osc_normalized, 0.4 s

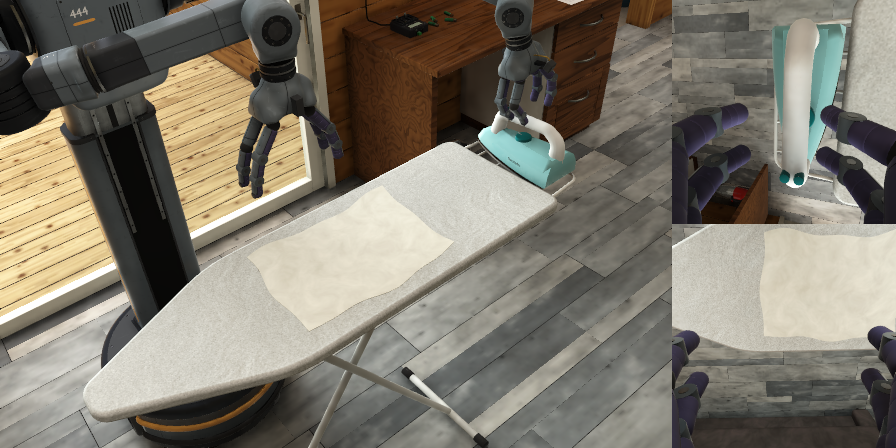R 641 107 1207, 0 0 -100, 0 100 0, 151, tips 22 -87 176, 22 87 176, -22 87 176, -22 -87 176. L 604 816 1025, 10 22 -97, 0 -98 -22, 66, tips 22 42 176, 22 -42 176, -22 -42 176, -22 42 176. Camera 1505 -376 1865, -65 42 -63, 60 80 -8

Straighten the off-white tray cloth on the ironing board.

[0.000, 0.000, 0.000, 0.000, 0.000, 0.000, -0.65, 0.000, 0.095, 0.002, 0.000, -0.111, 0.002, 0.000, -0.111, 0.002, 0.000, 0.111, 0.002, -0.058, -0.154, 0.027, -0.030, -0.008, 0.224, 0.08, 0.000, 0.014, 0.000, 0.000, -0.014, 0.002, 0.000, -0.014, 0.000, 0.000, 0.014, 0.001]
